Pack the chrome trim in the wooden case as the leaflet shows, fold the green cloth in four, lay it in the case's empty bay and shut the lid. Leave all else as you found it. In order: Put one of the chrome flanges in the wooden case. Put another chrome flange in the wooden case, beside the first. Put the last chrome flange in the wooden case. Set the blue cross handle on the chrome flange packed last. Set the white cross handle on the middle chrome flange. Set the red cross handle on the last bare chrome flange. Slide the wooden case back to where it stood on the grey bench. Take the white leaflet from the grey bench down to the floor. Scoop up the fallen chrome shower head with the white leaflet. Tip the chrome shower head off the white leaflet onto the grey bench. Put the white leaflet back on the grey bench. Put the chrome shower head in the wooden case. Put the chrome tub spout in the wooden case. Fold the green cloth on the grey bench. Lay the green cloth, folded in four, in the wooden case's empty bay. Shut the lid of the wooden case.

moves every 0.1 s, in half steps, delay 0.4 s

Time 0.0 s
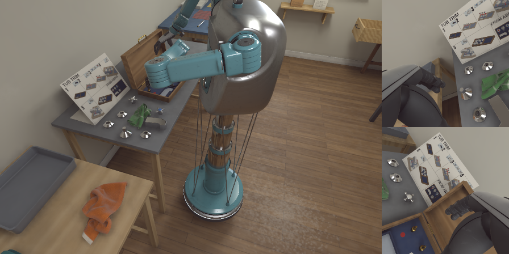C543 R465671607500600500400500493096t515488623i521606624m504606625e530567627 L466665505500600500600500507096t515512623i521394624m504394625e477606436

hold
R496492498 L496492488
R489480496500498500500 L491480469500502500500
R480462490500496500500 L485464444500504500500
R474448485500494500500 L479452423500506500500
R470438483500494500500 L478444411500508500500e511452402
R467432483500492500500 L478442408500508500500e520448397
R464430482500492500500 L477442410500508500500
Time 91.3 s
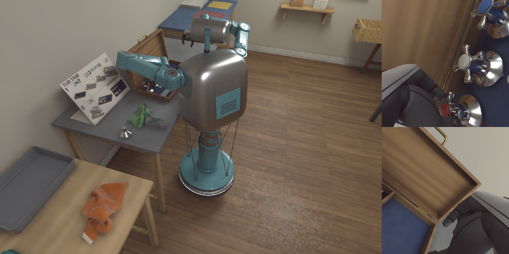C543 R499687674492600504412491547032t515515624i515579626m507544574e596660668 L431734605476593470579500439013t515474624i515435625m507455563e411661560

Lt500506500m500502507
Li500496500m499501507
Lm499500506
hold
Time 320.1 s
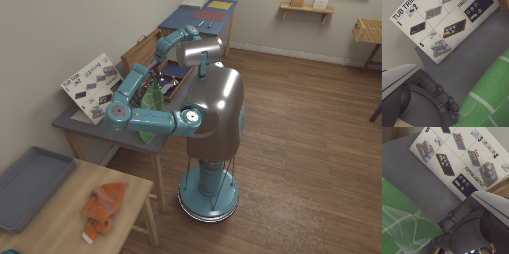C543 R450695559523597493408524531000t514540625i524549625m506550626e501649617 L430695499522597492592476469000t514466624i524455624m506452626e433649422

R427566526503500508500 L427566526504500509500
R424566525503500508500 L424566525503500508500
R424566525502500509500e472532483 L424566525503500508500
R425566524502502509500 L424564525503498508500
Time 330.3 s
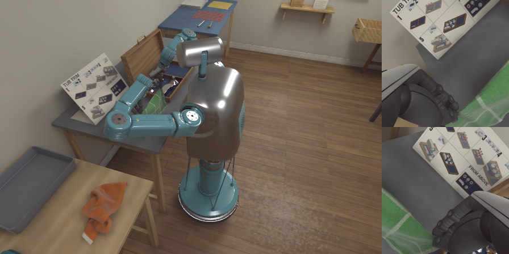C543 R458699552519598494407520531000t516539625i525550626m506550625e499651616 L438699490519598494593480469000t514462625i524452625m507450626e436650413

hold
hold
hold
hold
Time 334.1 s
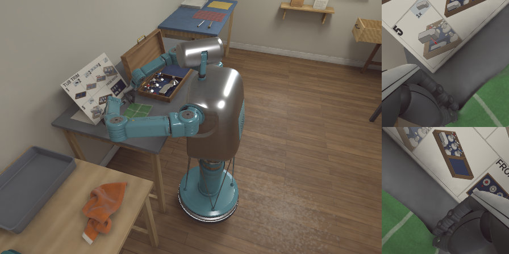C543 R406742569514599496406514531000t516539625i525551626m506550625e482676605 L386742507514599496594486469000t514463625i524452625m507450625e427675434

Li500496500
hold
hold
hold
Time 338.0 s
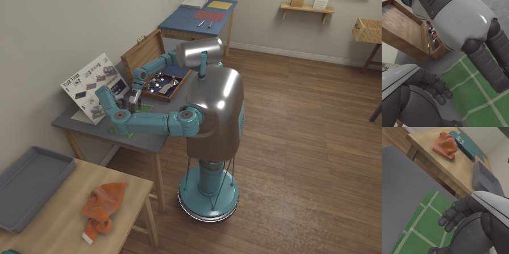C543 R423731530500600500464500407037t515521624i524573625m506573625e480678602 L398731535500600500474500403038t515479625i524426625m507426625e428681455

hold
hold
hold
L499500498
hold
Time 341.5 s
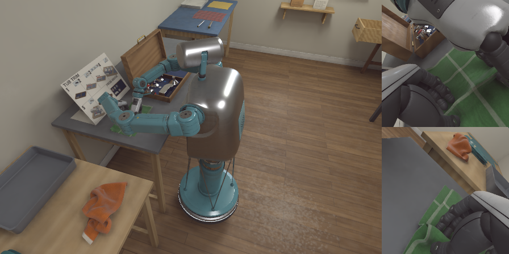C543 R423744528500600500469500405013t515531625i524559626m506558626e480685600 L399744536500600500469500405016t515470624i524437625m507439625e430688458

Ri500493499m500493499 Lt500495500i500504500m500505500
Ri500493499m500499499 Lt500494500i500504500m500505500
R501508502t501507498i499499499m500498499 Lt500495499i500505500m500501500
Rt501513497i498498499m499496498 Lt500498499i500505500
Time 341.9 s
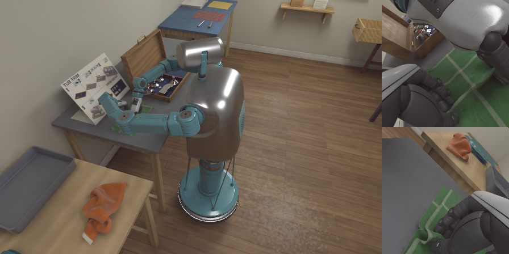C543 R423744528500600500469500405006t515532626i524553626m507554626e479685600 L399744536500600500469500405008t515466625i524442625m507443625e430688458

Rt502517495i498496498m499494497 Li499506500
Rt502516495m499494497 Li499507499
Lt500496499i499503499m499501500
Lt500490497i499504498m499504498
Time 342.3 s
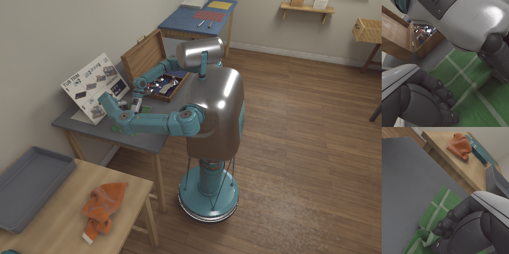C543 R423744528500600500469500405001t515534624i524550625m507551625e480685600 L399744537500600500469500405005t515465625i525446626m507445626e430688458

Lt501485496i498505498m499506498
Lt501483495i498505498m500507497
hold
Lt501483494i499506497
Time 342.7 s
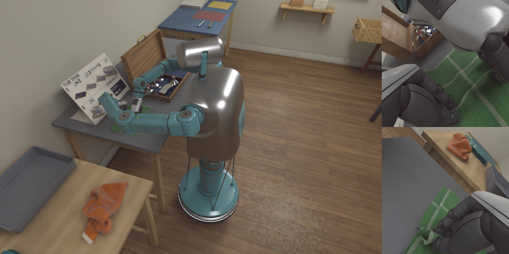C543 R423744529500600500469500405000t515535624i524550625m506551625e480685600 L399744537500600500469500405003t515466625i524451625m506445625e430688458

R500496500 L499498498
R500478500 L498480497
R500452500 L498454497i498505498m499507497e492470493
R502428499 L499426498t502483495e491456492
R498416494 L499414496e492452489
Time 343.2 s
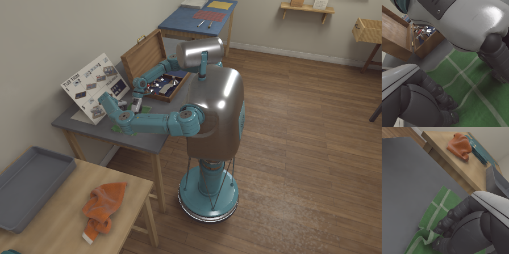C543 R423744529500600500469500405000t515536624i524550625m506551625e480685600 L399744536500600499469499405001t515465625i524452625m507447625e430688458

R495414486 L495414486e492456483
R491416474501500502500 L489418476501500502500e492458476
R486418465501500504500 L485420466502500503500t502482494i498506498e493460470
R484422459501500504500 L484422459502502503500e495462466
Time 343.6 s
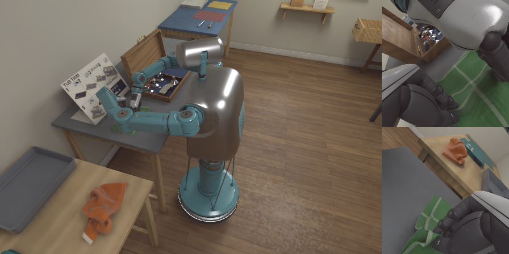C543 R423731528500600500469500405000t515536624i524550625m506551625e479678601 L399731536499600499469499405001t515465625i524452625m507447625e428680456

R483424458501500504500 L483424458501502504500
R482424456501500504500 L483426458501500504500
R482424456501500504500e482454456 L483424458501500504500
R482426456502500503500e483454450 L483424458502500503500
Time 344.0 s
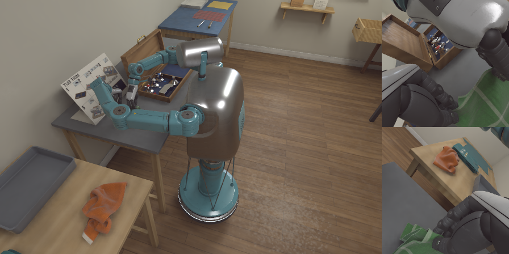C543 R421714522498600501469500405000t515536624i524550625m506551625e476669597 L396714529498600501469500405001t515464625i524451625m507447625e427672449

R483426458501500504500e485456451 L483426458502500503500
R484434462501500504500e492460456 L485434461501500504500
R487448470 L489448468
R493466480501500502500 L493466480501500502500
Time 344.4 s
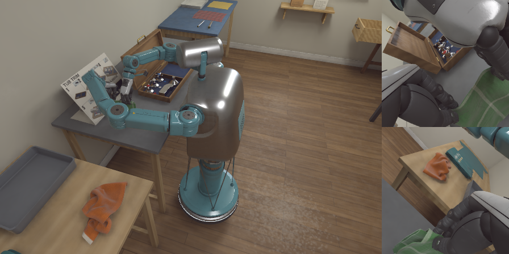C543 R417698512495600502469500405000t515536624i524550625m506551625e472660587 L392698520494600502469500405001t515464625i524451625m507447625e427664443

R497486492
hold
hold
hold
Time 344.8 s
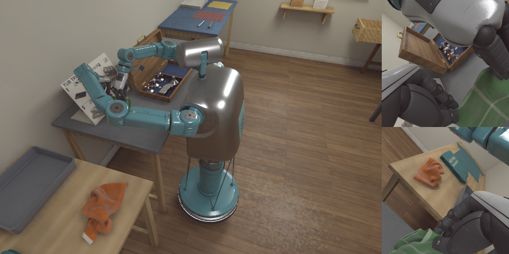C543 R414686506493600503469500405000t515536624i524550625m506551625e470653579 L390686514492600503469500405001t515464625i524451625m507447625e428659440

hold
hold
hold
hold
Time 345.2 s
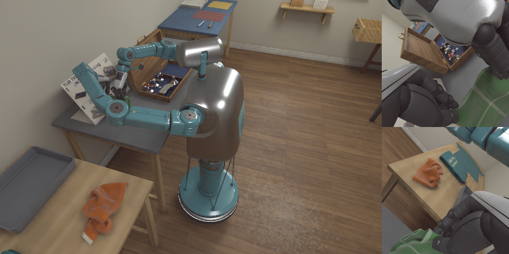C543 R414686506493600503469500405000t515536624i524550625m506551625e470653579 L390686514492600503469500405001t515464625i524451625m507447625e428659440

hold
hold
hold
hold
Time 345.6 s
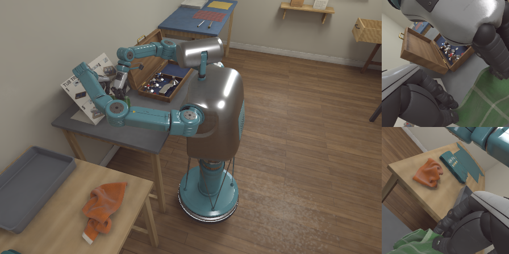C543 R414686506493600503469500405000t515536624i524550625m506551625e470653579 L390686514492600503469500405001t515464625i524451625m507447625e428659440

B499499500
B499494499
B498486499
B497478499
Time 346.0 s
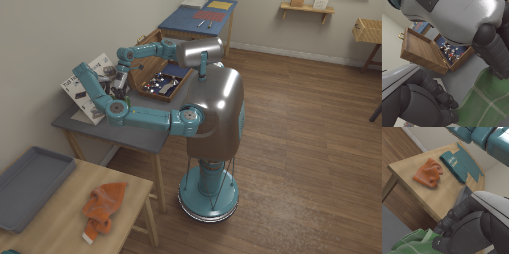C543 R414686506493600503469500405000t515536624i524550625m506551625e470653579 L390686514492600503469500405001t515464625i524451625m507447625e428659440

B496471498
B495464498
B494458498
B493452497
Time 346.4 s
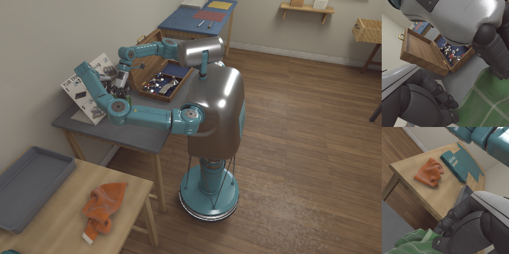C543 R416686511493600503469500405000t515536624i524550625m506551625e473653584 L392686519492600503468501405001t515464625i524451625m507447625e430659446

B493447496
B492443496
B492439496
B491436496
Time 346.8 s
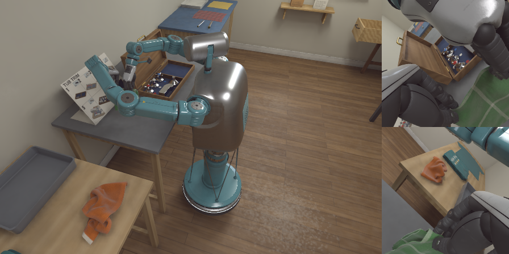C543 R425686528493600503468500405000t515536624i524550625m506551625e482653601 L401686537492600503468501405001t515464625i524451625m507447625e438659463

B491433496
B490432496
B490431496
B490431496
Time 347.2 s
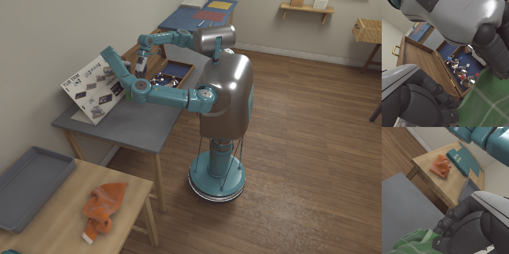C543 R437686554493600503467500406000t515536624i524550625m506551625e495653626 L413686563492600503466500406001t515464625i524451625m507447625e449659489

B491432496
B491434496
R499500498 B491436496
B491439496
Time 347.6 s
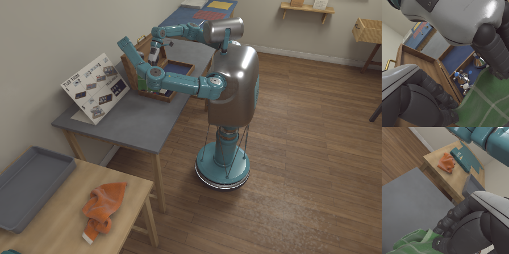C543 R452686584493600503466500406000t515536624i524550625m506551625e511653655 L428686592492600503465500406001t515464625i524451625m507447625e463659518

B492443496
B493447496
B494452497
B494458498
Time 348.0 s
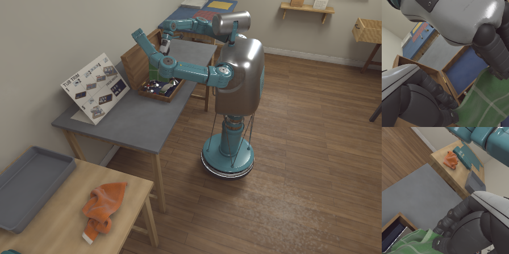C543 R466686611493600503464500407000t515536624i524550625m506551625e525653681 L442686620492600503464500407001t515464625i524451625m507447625e476659545

B495465498
B496472498
B497478498
B498485499
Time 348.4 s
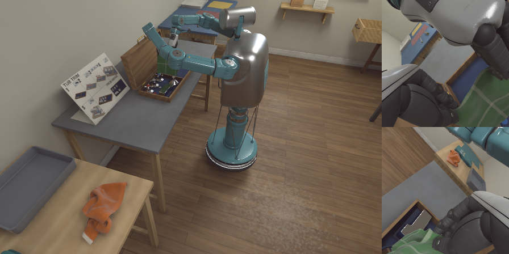C543 R477686632493600503463500407000t515536624i524550625m506551625e537653701 L453686641492600503463500407001t515464625i524451625m507447625e487659565

B499493500
hold
L498500497
hold
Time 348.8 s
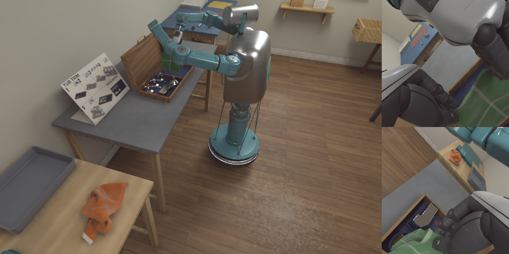C543 R482686641493600503463500407000t515536624i524550625m506551625e542653710 L458686651492600503463500407001t515464625i524451625m507447625e491659575

hold
hold
hold
hold
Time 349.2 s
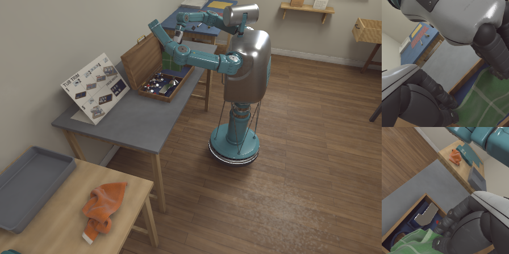C543 R482686641493600503463500407000t515536624i524550625m506551625e542653710 L458686650492600504463500407001t515464625i524451625m507447625e492659575

hold
hold
hold
hold
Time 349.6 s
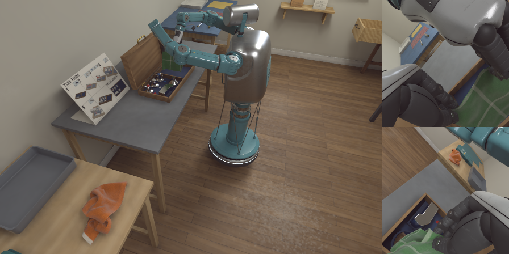C543 R482686641493600503463500407000t515536624i524550625m506551625e543653710 L458686651492600504463500407001t515464625i524451625m507447625e492659575

hold
hold
hold
hold
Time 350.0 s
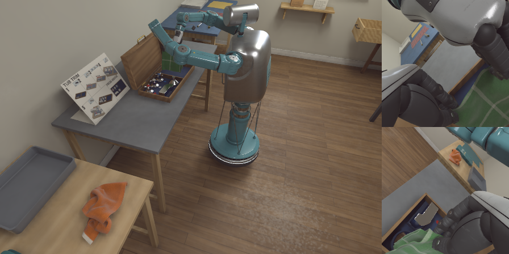C543 R482686641493600503463500407000t515536624i524550625m506551625e543653710 L458686651492600504463500407001t515464625i524451625m507447625e492659575

hold
hold
hold
hold
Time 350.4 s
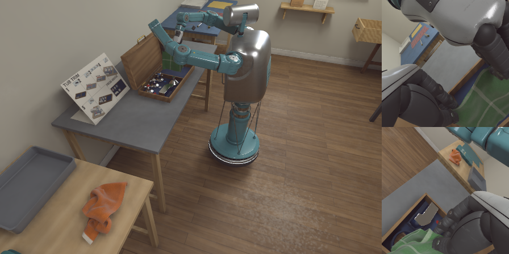C543 R482686641493600503463500407000t515536624i524550625m506551625e543653710 L458686651492600504463500407001t515464625i524451625m507447625e492659575

hold
hold
hold
hold
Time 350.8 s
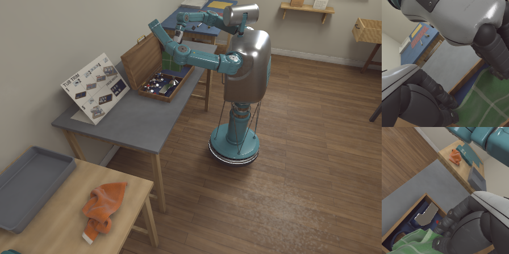C543 R482686641493600503463500407000t515536624i524550625m506551625e543653710 L458686651492600504463500407001t515464625i524451625m507447625e492659575

hold
R494514509498510501500 L500512513500508500500
R489532518498520504500 L498526527498516501500
R485550526496526505500 L496542541498522504500
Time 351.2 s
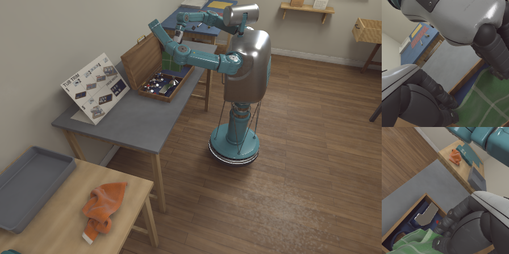C543 R482686641493600503463500407000t515536624i524550625m506551625e543653710 L458686651492600504463500407001t515464625i524451625m507447625e492659575

R488560527496524505500 L497552545496526505500
R494566522496518505500 L499558536496520505500
R502566519496510505500e511524532 L504560525496510505500
R508562521495504506500 L506560521498504504500
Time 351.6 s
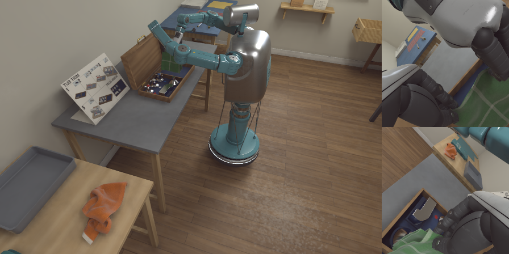C543 R480692644491600503452498412000t515536624i524551625m506551625e544655715 L458691655492600504454499411001t515464625i524451625m507447625e492661583

R512556526495498506500 L509558526498502504500
R516550538495496506500 L511554532498500507500
R518546547495494506500 L515550536496494508500
R519544548495492506500 L516546541496492508500e504510519
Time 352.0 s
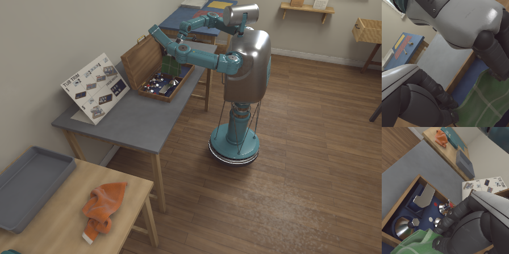C543 R480705649487599501445494417000t515536624i524551625m506551625e546661722 L458703662489599502445496416001t515464625i524450625m507447625e493666590

R519542548495492506500 L518544544495492506500
R519542548495492506500 L518542544496492505500
R521542547495492506500 L517544542498492507500
R517540542493494508500e538532534 L515544539496492508500
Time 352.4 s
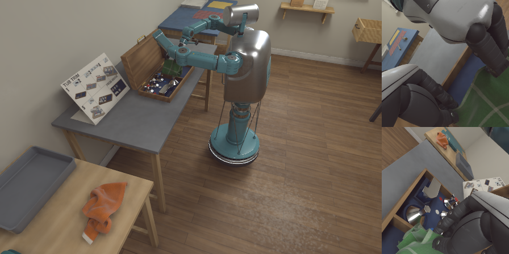C543 R483716657482598496449488415000t515536624i524551625m506551625e552669732 L461714669484599499448491415001t515464625i524450625m507447625e493671593

R515538539495494506500e535530529 L515542536495492506500
R515538536495494506500e534532525 L513538533496492505500
R515538536494492505500e534536522 L511540532496494505500
R514536535494492505500 L510538530496494505500
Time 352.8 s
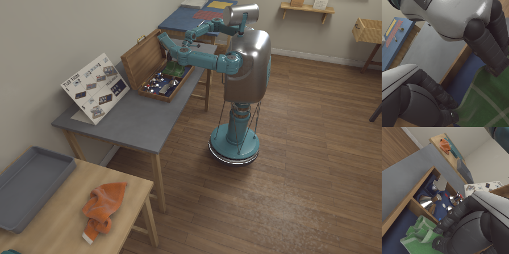C543 R487724667477597491454481413000t515536624i524551625m506551625e561677740 L464723678479598495454486413000t515464625i524451625m507447625e496674600

R514538535495494506500 L513540530495494506500
R514538535495494506500 L511538532495492506500
R514536535495494506500 L512536529495492506500
R512530529494494505500 L510530523496494505500
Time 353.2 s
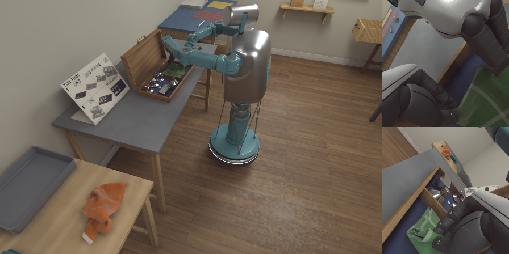C543 R490732674474595486460476412000t515536624i524551625m506551625e568684745 L467732684476597491459481411000t515464625i524451625m507447625e499677607

R508524521495496504500 L506522518498496504500
L503514510
R501504504
R500500500
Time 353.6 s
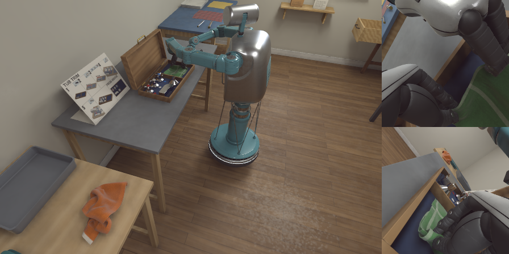C543 R492739681470593480465470411000t515536624i524551625m506551625e574692747 L469739690473595486464477410000t515464625i524451625m507447625e504680614

hold
hold
Rt501512496i499496498m500495497 Lt501485495i498505498m499505497
Rt501505498i500503499m500502499 Lt501493498i500497500m499499499
Rt500496500i500511500m500510500 Lt500503499i499494499m500491500
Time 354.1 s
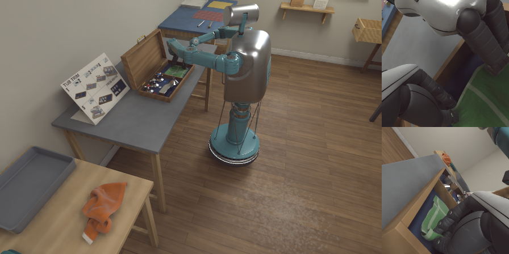C543 R493741682470593479466469411000t515536624i524551625m506551625e576693747 L469741691472595485465476409000t515464625i524451625m507447625e505681616

Rt500493500i500512500m500512500 Lt500506499i501485501m500489500
Rt500491501i500511501m500511501 Lt500508499i500483500m500490500
Rt500495500i500505500m500505500 Lt500505500i501489499m500495500
Rt500498500m500501500 L501500502i500497499m500496501
Li500501500
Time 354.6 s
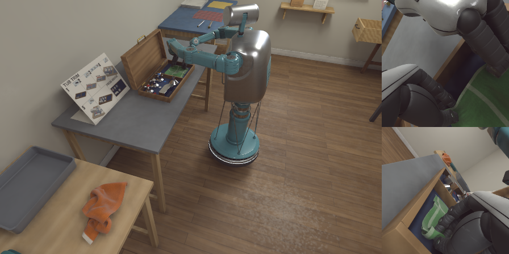C543 R493741682470593479466469411011t515534624i524559625m506560625e576693747 L469741691472595485465476409008t515466624i523445625m507440625e505681616

R500494500t500497500i500503500m500503500 L502490503502500499500t500503500i500498500m500492501
R503482500503500498500 L504470505502500496500i500498500m500492501
R506466501505498496500 L502444503505498494500m500493501
R507452500508498494500e492458506 L501420502508498491500m500499500
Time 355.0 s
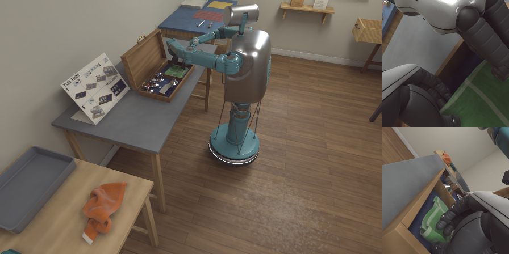C543 R493741682470593479466469411020t515529624i524564625m506564625e576693747 L469741691472595486465476409020t515471624i524435625m506437625e505681615

R507442500508498491500e489450506 L503410488510496490500m500503499e474454462
R507434500510498490500 L506414465510492490500e460454430
R504430499508502491500 L507430440508486491500m500502500e452462401
R500428497506506491500 L511444422508484491500
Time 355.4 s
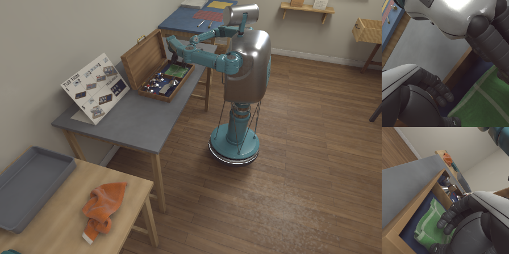C543 R494734682472594482466473410026t515527624i524567625m506568625e575688748 L469730692476597489465481408028t515474624i524433625m506429626e503676614

R498430497498512491500 L512456410507482492500
R493430498492518493500 L511458409507482492500
R490430497490520493500 L511458409507482492500
R488428497490522493500 L511460409507482492500e496478395
